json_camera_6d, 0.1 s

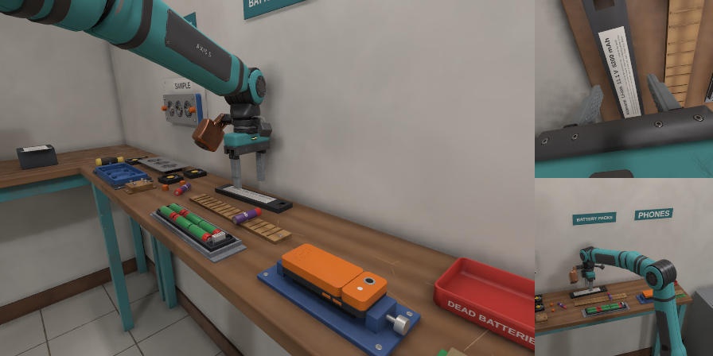R -45 4 760, 4 96 27, -70 22 -68, 68. Camera 271, -4 -96 -28
{"arm": {"position": [-0.045, 0.004, 0.760], "rotation": [0.717, 0.164, -0.678, -0.696, 0.222, -0.682], "gripper": 0.068}}

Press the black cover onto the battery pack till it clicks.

{"arm": {"position": [-0.044, 0.006, 0.763], "rotation": [0.717, 0.168, -0.676, -0.696, 0.228, -0.681], "gripper": 0.068}}
